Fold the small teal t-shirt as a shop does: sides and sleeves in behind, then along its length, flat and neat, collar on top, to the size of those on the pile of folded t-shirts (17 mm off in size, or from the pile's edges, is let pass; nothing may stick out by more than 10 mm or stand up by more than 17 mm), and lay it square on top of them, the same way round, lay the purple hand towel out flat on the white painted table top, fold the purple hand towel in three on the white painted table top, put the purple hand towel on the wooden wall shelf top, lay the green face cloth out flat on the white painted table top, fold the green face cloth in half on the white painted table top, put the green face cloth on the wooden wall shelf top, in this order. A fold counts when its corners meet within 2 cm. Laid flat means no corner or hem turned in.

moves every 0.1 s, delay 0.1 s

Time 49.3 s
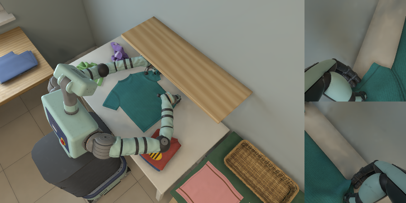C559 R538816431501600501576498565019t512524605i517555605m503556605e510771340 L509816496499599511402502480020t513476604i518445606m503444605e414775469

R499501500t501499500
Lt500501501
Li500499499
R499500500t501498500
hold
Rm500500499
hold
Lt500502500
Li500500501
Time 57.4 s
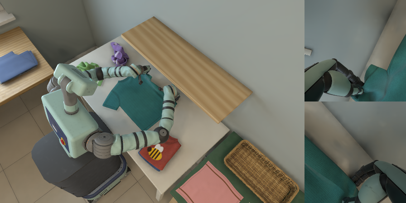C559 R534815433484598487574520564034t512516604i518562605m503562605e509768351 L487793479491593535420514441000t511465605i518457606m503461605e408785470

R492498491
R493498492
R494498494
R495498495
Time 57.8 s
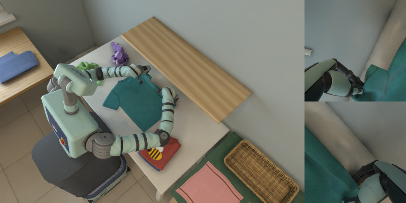C559 R531815430484598487574521564034t512516604i518562605m503562605e510768347 L487793479491593535420514441000t511465605i518457606m503461605e408785470

hold
hold
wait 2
R500499499t500504500i500496500m500495500
R500499499501500499500
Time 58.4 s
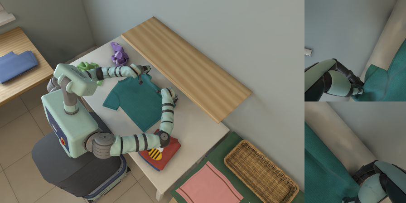C559 R531815430484598487574521564033t512516604i518562605m503561605e510768346 L487793479491593535420514441000t511465605i518457606m503461605e408785470

R500499499i500496500m500495500
R501499498501500499500t500503500i500496500m500495500
Rt500503500i500496500m500495500
R500498499500500499500t500503500i500496500m500495500
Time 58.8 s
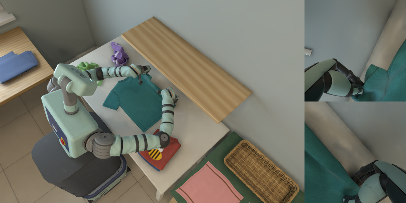C559 R532815429485598488575519564023t513520604i518556605m503555605e510769345 L487793479491593535420514441000t511465605i518457606m503461605e408785470

R501498499501500498500t500503500i500496500m500495500
R501499499t500503500i500496500m500495500
R500499499501500499500t500504500i500496500m500495500
R500499498i500496500m500495500
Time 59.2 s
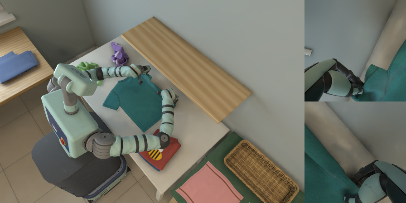C559 R533816429487599489575517564014t513524604i518552605m503549605e510769344 L487793479491593535420514441000t511465605i518457606m503461605e408785470

R501499498501500499500t500504500i500496500m500495500
R501499499501500498500t500504500i500496500m500495500
R500499499t500504500i500496500m500495500
R500499499t500504500i500495500m500494500
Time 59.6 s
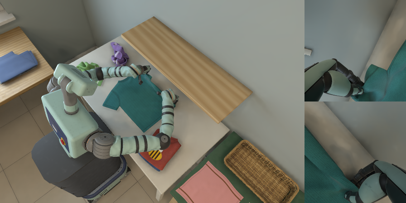C559 R533816429489599490575515564005t513528604i518547605m503543606e510769343 L487793479491593535420514441000t511465605i518457606m503461605e408785470

R500498499t500504500i500495500
Rt500505500i500495499m500496499
Rt500506500i500494499
Rt500507500
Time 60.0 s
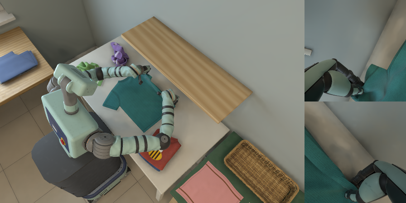C559 R534816428489599490575515564000t513529605i518543605m503540606e510769343 L487793479491593535420514441000t511465605i518457606m503461605e408785470

Rt500503499i499495499
Rt500512496i499494498m501495498
Rt502527489i498485493m501491495
Rt505538480i497477487m502487492
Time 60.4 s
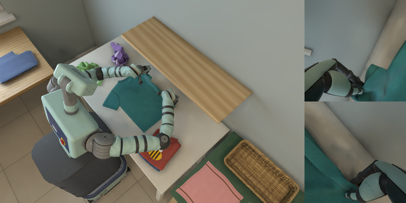C559 R534816428489599490575515564000t513530605i518541605m504539606e510769343 L487793479491593535420514441000t511465605i518457606m503461605e408785470

Rt505540477i497476486m501486491
hold
Ri497476485
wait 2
Ri497477486
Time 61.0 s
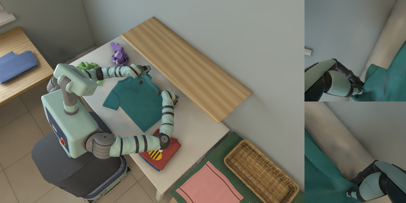C559 R534816428489599490575515564000t512532605i518540605m503539606e510769343 L487793479491593535420514441000t511465605i518457606m503461605e408785470

R499498499501500498500
R498495498503499496500
R497491497505500494500
R496487496507500492500
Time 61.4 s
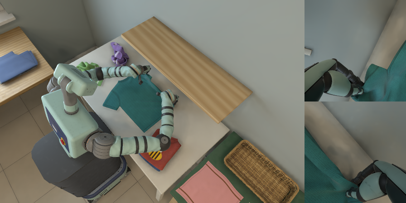C559 R533814428494600495576508565000t512532605i518540605m503539606e510770340 L487793479491593535420514441000t511465605i518457606m503461605e408785470

R495485495509500490500
R493486493509500489500
R492489493508500490500e501500484
R493492494507500492500
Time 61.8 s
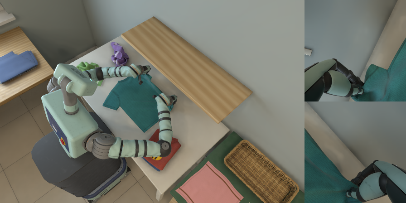C559 R532809426510599508575488565000t512532605i518540605m503539606e511770332 L487793478491593535420514441000t511465605i518457606m503461605e408785470

R495494496504500495500
hold
hold
hold
hold
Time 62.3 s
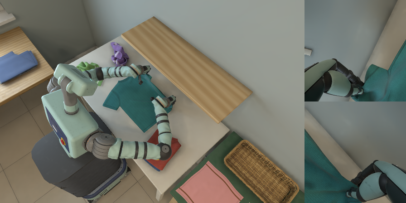C559 R531808425514598511575482564000t512532605i518540605m503539606e511770330 L487793479491593535420514441000t511465605i518457606m503461605e408786470

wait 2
Le498486510
L499498499e496474519
Le496468520
Le497467518
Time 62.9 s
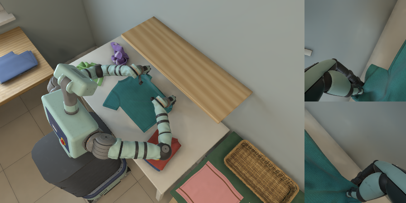C559 R531808425514598511575482564000t512532605i518540605m503539606e511770330 L487793478491593536420515441000t511465605i518457606m503461605e406777476

Le498471513
L498498500
hold
hold
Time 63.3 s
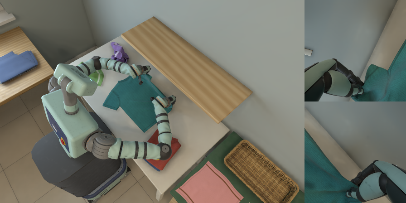C559 R531808425514598511575482564000t512532605i518540605m503539606e511770330 L487793478491593536420515441000t511465605i518457606m503461605e405769480

hold
hold
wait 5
R498498498502500499500 L495498497500499499500
R496499497503500497500 L491499494500499497500
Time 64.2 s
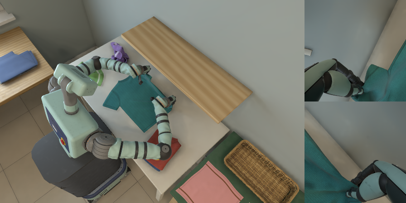C559 R531808425514598512574481564000t512532605i518540605m503539606e511770329 L487793478491593535421515441000t511465605i518457606m503461605e405770480

R495500496504500495500 L487499491501498495500
R494500495505500494500 L484500488502497493500
R493499494506500493500 L482502487502497492500
R493501494506500493500 L482502488501497492500
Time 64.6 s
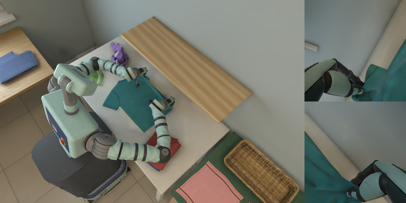C559 R529808423523595520572470562000t512532605i518540605m503539606e510773325 L481794473500593537425524439000t511465605i518457606m503461605e401774481

R493502495506500493500 L483504488501497491500
R493502495506500493500 L484508488501498491500e489512502
R493502495505500494500 L484511488501498491500
R494502495505500494500 L485512489501498491500
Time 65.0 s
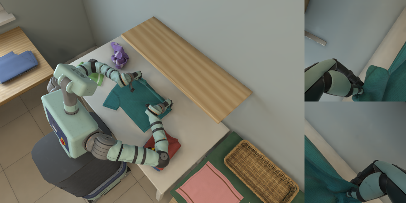C559 R526810421532591528569458559000t512532605i518539605m503539606e508777321 L474797468511591539431535437000t511465605i518457606m503461605e395781482

R494502495505501494500 L485512490501499491500
R493502495505500494500 L486513490501500491500
R494502496505500494500 L487514490500500491500
R495503497505500494500 L487515491500501491500
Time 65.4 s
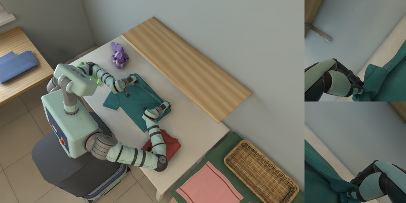C559 R524811419540585535564447555000t512532605i518539605m503539606e506782317 L469804464524589540437545437000t511465605i519457606m503461605e389788482

R496503497504500495500 L488516492500501492500e486505502
R496503497504500495500 L490515493500501492500
R496502498504500496500 L492511494500501494500
R497502498502500497500 L494508496500500496500
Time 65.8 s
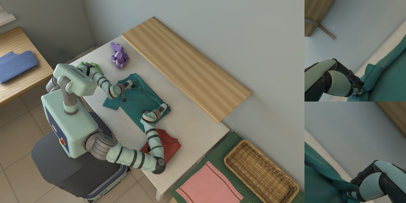C559 R523812418546580540560439552000t512532605i518539604m503539606e503786315 L465810461535585539442553438000t511465605i519457606m503461605e383790482

L497504499
hold
hold
hold
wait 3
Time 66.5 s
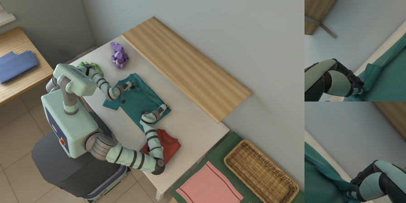C559 R523813418547579540560438551000t512532605i518539604m503539606e503786315 L464812460536584540443554438000t511465605i519457606m503461605e382791482

L500499500
hold
L499498500
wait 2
R499497500499500502500t506537478 L499498500499501500500t507462477
